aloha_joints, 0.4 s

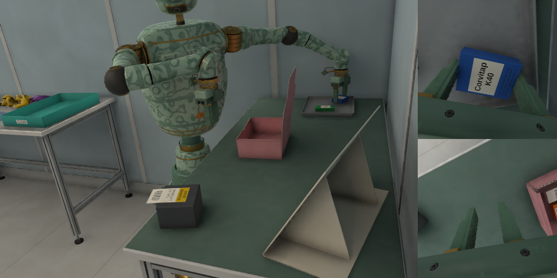R joints 92 31 -85 111 126 -116 93, 424 -102 191, 0 -1 -100, -44 90 -1, 30. L joints 81 85 -122 44 146 -69 -21, 248 764 29, 0 0 -100, -20 98 0, 74. Torso joints 342. Base. Camera 1439 -661 595, -82 43 -38, 50 86 -12
[1.421, 1.485, -2.126, 0.766, 2.545, -1.200, -0.368, 0.67, 1.608, 0.541, -1.485, 1.939, 2.194, -2.024, 1.618, 0.27, 0.342, 0.000, 0.000, 0.000]

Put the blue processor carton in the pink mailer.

[1.600, 1.613, -1.969, 0.897, 2.302, -1.423, -0.169, 0.53, 1.607, 0.538, -1.486, 1.935, 2.193, -2.024, 1.617, 0.27, 0.342, 0.000, 0.000, 0.000]
